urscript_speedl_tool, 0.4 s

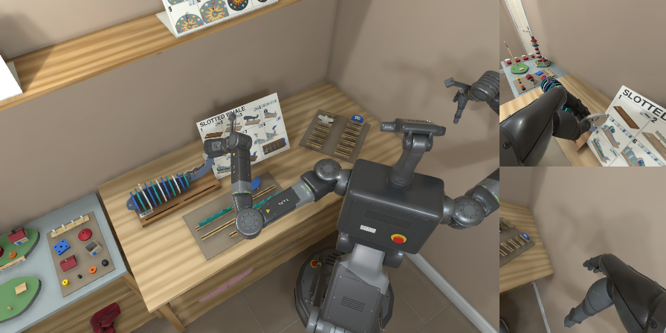R 724 901 944, 0 100 0, 37 0 93, 96, tips 15 -12 123, 21 106 124, 4 106 125, -13 107 122, -28 104 102. L -198 1085 964, -7 81 58, 99 2 10, 1, tips 15 -37 124, 24 -53 126, 7 -54 125, -10 -42 56, -22 -42 51. Base. Camera 1360, -4 79 62, 100 4 0

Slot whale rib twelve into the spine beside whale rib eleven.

speedl(in_tool([0.000, 0.000, 0.000, 0.00, 0.00, 0.00]), a=5) # right
rq_move(0) # right
set_thumb([0.000, 0.000, 0.000]) # right
set_index([0.000, 0.000, 0.000]) # right
set_middle([0.000, 0.000, 0.000]) # right
set_ring([0.000, 0.000, 0.000]) # right
set_little([0.000, 0.000, 0.000]) # right
speedl(in_tool([-0.090, -0.247, 0.060, 0.51, -0.02, -0.70]), a=5) # left
rq_move(255) # left
set_thumb([0.000, 0.000, 0.000]) # left
set_index([0.000, 0.000, 0.000]) # left
set_middle([0.000, 0.000, 0.000]) # left
set_ring([0.000, -0.003, -0.002]) # left
set_little([0.000, 0.000, 0.000]) # left
set_base([0.000, 0.000, 0.000])
